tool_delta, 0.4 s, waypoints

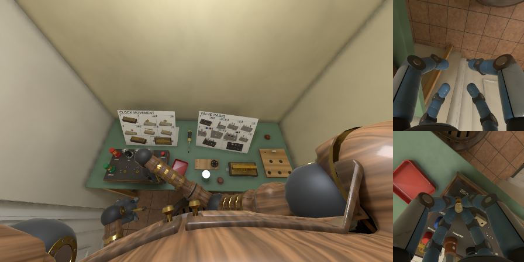R -249 875 239, 0 100 0, -98 0 18, 22, tips 0 -21 179, 21 0 179, 0 20 179, -20 -1 179. L -416 957 37, -18 98 12, 78 22 -59, 59, tips 0 40 179, 39 0 179, 0 -39 179, -39 0 179. Base. Camera 991, 0 84 54, 100 0 0

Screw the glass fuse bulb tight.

R500500499500501411500t500500500i500500500m500500500r500500500 L500500500500500500501t500500500i500500500m500500500r500500500 B500500500
